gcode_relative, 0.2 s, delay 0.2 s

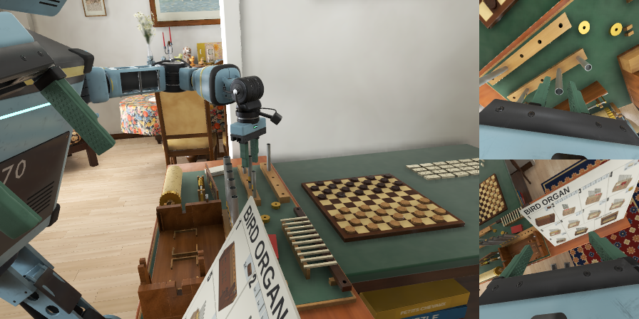R 402 -294 365, 49 11 -87, 3 -99 -11, 110. L 515 343 123, 0 0 -100, -56 -83 0, 34. Base. Camera 561 -511 453, -8 93 -36, 100 7 -5

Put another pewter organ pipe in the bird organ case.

T2 G91 G1 X0.1 Y0.0 Z-0.7
